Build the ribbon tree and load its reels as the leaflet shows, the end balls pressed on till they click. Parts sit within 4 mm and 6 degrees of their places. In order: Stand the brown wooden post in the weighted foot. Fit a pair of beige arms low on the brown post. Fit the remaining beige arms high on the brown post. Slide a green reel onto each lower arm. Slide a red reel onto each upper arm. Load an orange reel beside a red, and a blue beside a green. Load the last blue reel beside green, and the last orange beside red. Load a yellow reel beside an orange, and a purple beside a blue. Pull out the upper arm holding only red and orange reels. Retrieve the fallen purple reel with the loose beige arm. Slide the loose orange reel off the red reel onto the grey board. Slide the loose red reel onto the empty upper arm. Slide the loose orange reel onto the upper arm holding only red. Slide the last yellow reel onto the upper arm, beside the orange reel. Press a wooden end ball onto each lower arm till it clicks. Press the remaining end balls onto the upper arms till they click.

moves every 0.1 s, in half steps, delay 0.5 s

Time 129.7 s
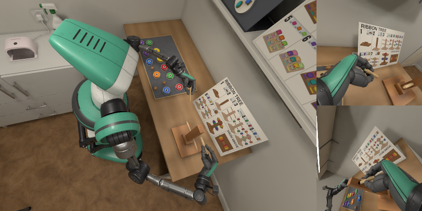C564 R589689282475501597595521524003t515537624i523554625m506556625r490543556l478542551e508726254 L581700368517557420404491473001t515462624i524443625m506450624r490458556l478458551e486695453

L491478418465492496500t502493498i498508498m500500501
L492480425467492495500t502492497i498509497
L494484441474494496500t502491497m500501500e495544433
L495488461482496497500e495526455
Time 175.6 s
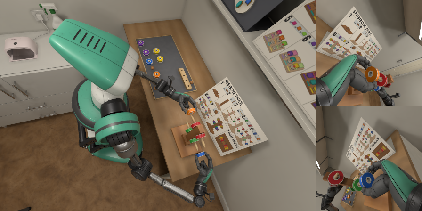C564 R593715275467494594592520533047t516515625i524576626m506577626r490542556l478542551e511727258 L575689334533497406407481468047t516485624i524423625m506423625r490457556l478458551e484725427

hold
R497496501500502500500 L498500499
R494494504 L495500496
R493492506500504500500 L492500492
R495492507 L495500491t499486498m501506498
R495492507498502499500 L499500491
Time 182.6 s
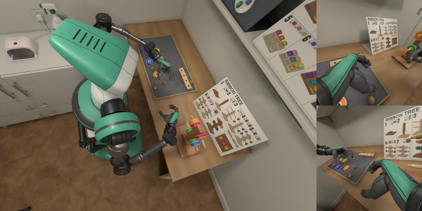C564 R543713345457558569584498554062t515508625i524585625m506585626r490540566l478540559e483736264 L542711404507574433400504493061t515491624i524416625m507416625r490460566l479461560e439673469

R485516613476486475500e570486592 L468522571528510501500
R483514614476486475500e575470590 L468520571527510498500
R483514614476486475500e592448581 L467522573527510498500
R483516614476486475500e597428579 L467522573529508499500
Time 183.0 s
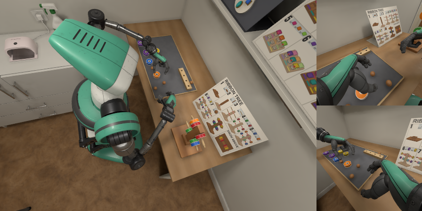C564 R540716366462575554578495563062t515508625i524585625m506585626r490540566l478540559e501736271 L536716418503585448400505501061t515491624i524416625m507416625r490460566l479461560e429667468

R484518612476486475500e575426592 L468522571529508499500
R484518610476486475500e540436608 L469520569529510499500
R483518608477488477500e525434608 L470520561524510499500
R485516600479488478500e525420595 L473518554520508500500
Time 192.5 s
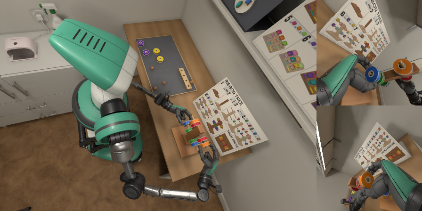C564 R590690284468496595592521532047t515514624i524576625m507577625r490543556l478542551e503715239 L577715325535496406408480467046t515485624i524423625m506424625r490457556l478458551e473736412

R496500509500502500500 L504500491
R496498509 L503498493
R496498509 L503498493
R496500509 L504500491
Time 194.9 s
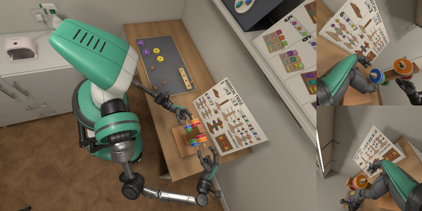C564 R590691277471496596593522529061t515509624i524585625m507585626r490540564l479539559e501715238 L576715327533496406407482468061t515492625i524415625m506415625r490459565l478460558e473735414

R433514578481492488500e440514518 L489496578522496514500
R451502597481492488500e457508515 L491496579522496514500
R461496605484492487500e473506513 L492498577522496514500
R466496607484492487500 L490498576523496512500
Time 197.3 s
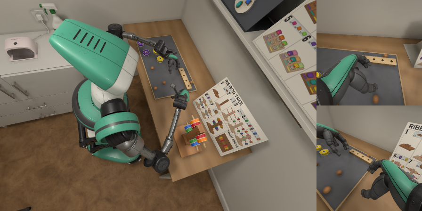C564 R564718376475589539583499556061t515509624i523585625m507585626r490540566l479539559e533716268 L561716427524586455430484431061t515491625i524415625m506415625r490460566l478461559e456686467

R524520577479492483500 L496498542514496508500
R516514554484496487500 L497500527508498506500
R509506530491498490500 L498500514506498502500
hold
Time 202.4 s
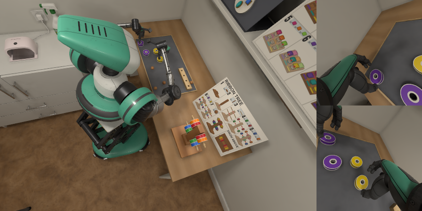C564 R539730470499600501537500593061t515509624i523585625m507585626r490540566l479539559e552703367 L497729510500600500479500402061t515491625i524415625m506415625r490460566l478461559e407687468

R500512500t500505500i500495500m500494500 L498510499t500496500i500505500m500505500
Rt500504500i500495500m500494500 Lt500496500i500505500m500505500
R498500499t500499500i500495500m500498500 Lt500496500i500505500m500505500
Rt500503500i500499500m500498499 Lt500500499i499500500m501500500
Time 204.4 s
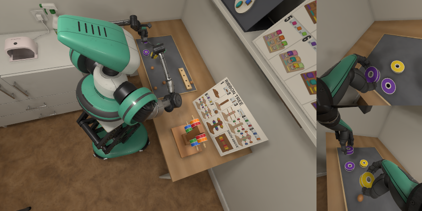C564 R523713453475596515545498589047t515516624i523577625m506578625r490541557l479540552e555710356 L505717496520597487474492404047t515486625i524424626m506424625r490460558l478459553e405685468

hold
hold
B499500497
B498498486
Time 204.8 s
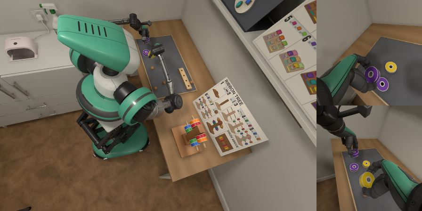C564 R519709450470594518547498588047t515516624i523577625m506578625r490542556l478541551e555710355 L507714493524595483473490404047t515486625i524424626m506424625r490459557l478458551e405684468

B495497471
B493496456
B491495444
B490494436
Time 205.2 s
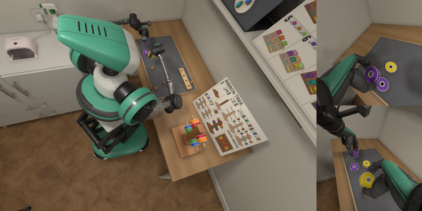C564 R519709450469594518547499588047t515516624i523577625m506578625r490542556l478541551e555710355 L507715493524595483473490404047t515486625i524424626m506424625r490458556l478458550e405684468

B488493431
B488493429
B489494432
L498498499501500498500 B490495439
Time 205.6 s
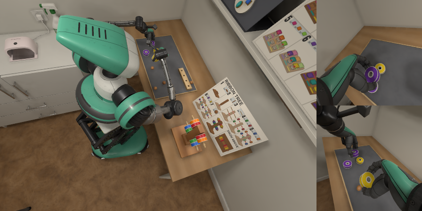C564 R529709440472594521556499583047t515516624i523577625m506578625r490542556l478541551e555710345 L521715485523595480463490408047t515486625i524424626m506424625r490458556l478458550e414684470

B492495449
B494496462
B496498478
hold
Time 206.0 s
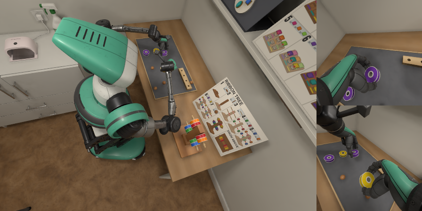C564 R544709417476594526571498570047t515516624i523577625m506578625r490542556l478541551e550710319 L545714463518596476445490417047t515486625i524424626m506424625r490458556l478458550e437684471

hold
hold
hold
hold
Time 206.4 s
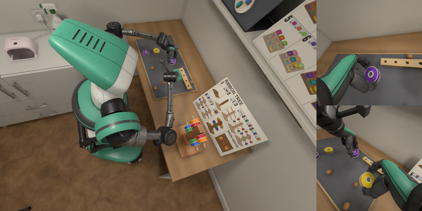C564 R551709401480593529580498559047t515516624i523577625m506578625r490542556l478541551e543710301 L559714446515595474434491426047t515486625i524424626m506424625r490458556l478458550e454684468

Rt500513498m501493499r499501499
hold
hold
hold
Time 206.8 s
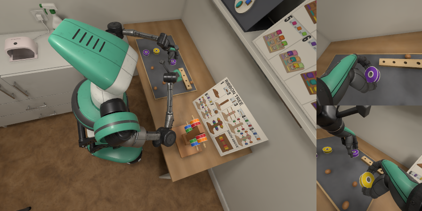C564 R551709401480594529581499559047t515516624i523577625m506578625r490542556l478541551e542710300 L559715445515595474433491426047t515486625i524424626m506424625r490458556l478458550e456684468

hold
R500498480505502504500 L500498489496500498500
R502496460510504506500 L501500477493502497500
R502496432517506511500 L504500460488504493500
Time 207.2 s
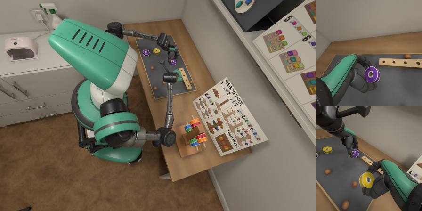C564 R551709401480594529581499559047t514516624i523577625m507578625r490543556l478541551e542710300 L559715445515595474433491426047t515486625i524424626m506424625r490458556l478458550e456684468

R502494412522506516500 L505500446484504491500
R504494398525508519500 L505498435480504490500
R503494393526510520500 L507500427479504489500
R502494390526510520500 L507502425477506488500
R502494390526508520500 L507500425476506486500
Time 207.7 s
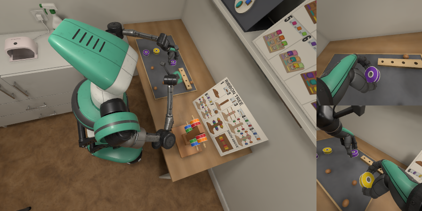C564 R551708397479592533582498558047t514516624i523577625m507578625r490543556l478541551e541712295 L559715443516595472433489427047t515486625i524424626m506424625r490458556l478458550e456684468

R502494390526508522500 L507500425476504486500
R501496392526508522500 L508500423475504487500
R501496392526508520500e385502428 L508500423477506488500e512520492
R502496390528508520500t502513498e381512459 L507502425478506486500t502486498r500499500
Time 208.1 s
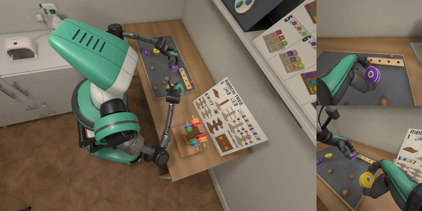C564 R552707377470581551585499552047t514516624i523577625m507578625r490543556l478541551e531719272 L561715429522588458430485431047t515486625i524424626m506424625r490458556l478458550e456687467

R506496392526508520500e389520486 L507502425476506486500
R508498393526508520500 L507504425475506487500
R512500392525508519500 L509502426477504488500
R517500392523508518500 L510502424477504488500
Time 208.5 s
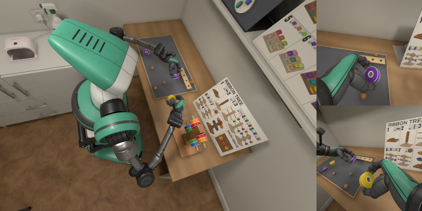C564 R552705354463564567589503546047t514516624i523577625m507578625r490543556l478541551e511720248 L563714412529577443425480437047t515486625i524424626m506424625r490458556l478458550e458692465

R523500393520506515500 L508502423478506486500
R527502394518504514500 L508502423476506486500
R530504398518504514500 L510502424475504487500
R531504398517506511500 L510502424477504488500e517546459
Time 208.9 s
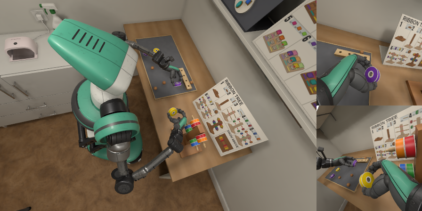C564 R553703331461544581591507541047t515516624i523577625m507578625r490543556l478541551e487723244 L565714395532562429420478444047t516486625i524424626m506424625r490457556l478458550e461697463

R532502396517506511500 L508502423478504486500e516546457
R534502397517504511500 L508502423476504486500
R541498402517504511500 L508504423475506487500
R551490413517506511500 L510502424477506488500
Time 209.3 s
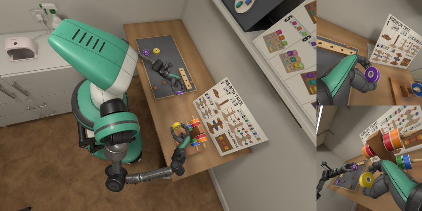C564 R558702309461527588592512537047t515516624i523577625m507578625r490543556l478541551e479725246 L568714378534546418416476452047t516486625i524424626m506424625r490457556l478458550e465707456

R569478438514506512500 L510504424477504488500
R582466465513504510500 L508502423478504486500
R584460492510504506500 L508502434479504487500
R577460508507504505500 L507502447482504490500
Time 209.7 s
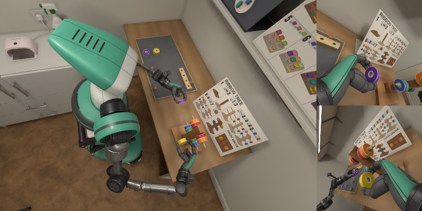C564 R565703287463512592593516535047t515516624i523577625m507578625r490543556l478541551e482724244 L570714361535527410412477459047t516486625i524424626m506424625r490457556l478458550e468718446

R557470513503502503500 L503502462487502495500t500486498m500506499e504516465
R537480511501502503500 L502500475493500497500
R518490508 L501500487496500498500
hold
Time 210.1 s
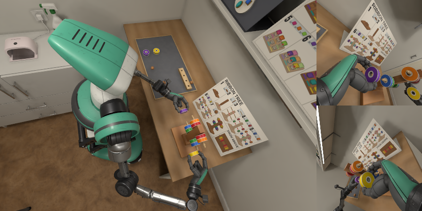C564 R580698273466499594592519533047t515516624i523577625m507578625r490543556l478541551e495719240 L572714344533508406408479467047t516486625i524424626m506424625r490457556l478458550e470728432

hold
hold
hold
hold
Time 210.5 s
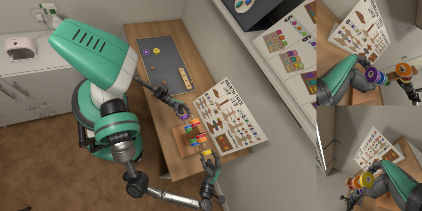C564 R592691275467495594592521533047t515516624i523577625m507578625r490543556l478541551e507714240 L574714334531497405406481470047t516486624i524424626m506424625r490457556l478458550e471732423

hold
R497498503 L502500496500498500500
R492496508500502500500 L501500492502496501500
R492496508 L502500490502496501500
R492496508 L502498490500496500500
R494498510 L502500490
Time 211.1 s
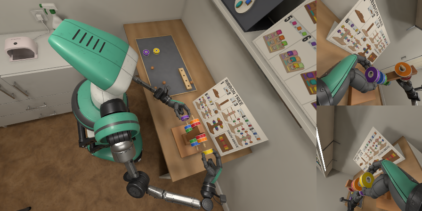C564 R593691275468495595592521532047t515516624i523577625m507578625r490543556l478541551e507714240 L574714334531496405406481471047t515486624i524424626m506424625r490457556l478458550e471733423

R495500511 L502498490
R495498511 L504498491
R495498511 L502498490
R496498509 L502498490
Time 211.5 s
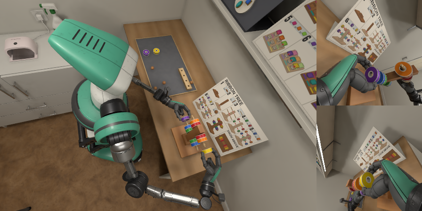C564 R592690276469495595593521531047t515516624i523577625m507578625r490543556l478541551e506715240 L574715332533497406407481468047t515486624i524424626m506424625r490457556l478458550e471734420

R496498509 L502500490
R495498511 L504500491
R497500512 L504498491
R498500510 L502496490
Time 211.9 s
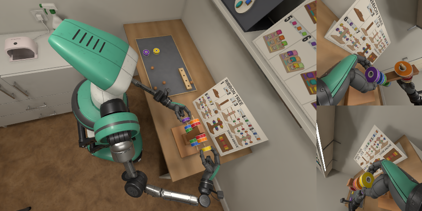C564 R591690279469495595592521532047t515516624i523577625m507578625r490543556l478541551e505716240 L575715330534497406407481467047t515486624i524424626m506424625r490457556l478458550e471735417

R496498509 L501498492
R496498509500502500500 L503500493
R497498507 L503500493
R497500507 L503500493500502500500
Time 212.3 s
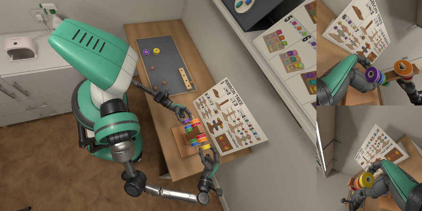C564 R590690281469495595593521532047t515516624i523577625m507578625r490543556l478541551e504717241 L576715328534497406407481468047t515486624i524424626m506424625r490457556l478458550e472735415

R497500507 L505500493
R497500507 L504500495
R498498506t501510499i499495500m500495499 L502500494501502498500t500489499i500505499m500504499
R497498503t500503500i500498500m500498500 Lt500496500i500502500m500502500
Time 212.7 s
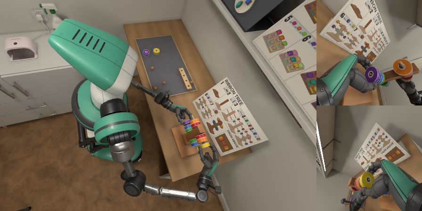C564 R590690283470495595593521531047t515516624i523577625m507578625r490543556l478541551e503717241 L576714326534497406407481468047t515486624i524424626m506424625r490457556l478458550e473735413

R497498501499500502500t500499500i500501500m500501500 Lt500501500i500499500m500499500
R500500500t500499500m500501500 Lt500501500m500499500
Rt500499500i500502500m500502500 L498498499501500498500t500502500i500498500m500498500
Rt500498500i500503500m500502500 Lt500502500i500498500m500498500
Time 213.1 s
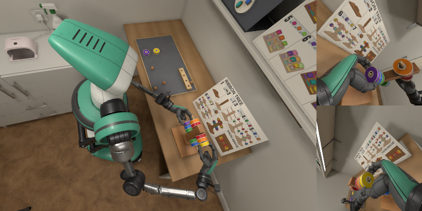C564 R589690284470495595593521531047t515516624i523577625m507578625r490543556l478541551e502718242 L577715325533497406407481469047t515486624i524424626m506424625r490457556l478458550e474735412

Rt500495500i500506500m500506500r500499501l500499501 Lt500505500i500494500m500494500r500501501l500501501
Rr500499502l500499504 Lt500504500i500494500m500494500r500501504l501503503
Rr500498506l500499503 Lt500502500l500501504
R501498498t500499500r500499504l501499506 L499500502r500501507l500501503
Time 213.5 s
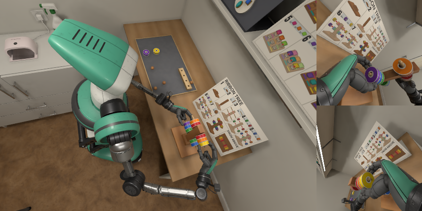C564 R589690285470495595593522531050t515514624i524579625m507579626r490543556l478541551e502718241 L577715324532497405407482469051t515488625i524422626m506422625r490457556l478458550e475735412

R505500483r501497504 L497500512r500501505l501500505
R506502466m499500500r500498503l501499504 L493500523r500501505l501501504
R490512452498500499500r500499503 L488502538502500501500r500500502l501500504
R468522448496500498500 L489500552504500502500r500500501l500500502
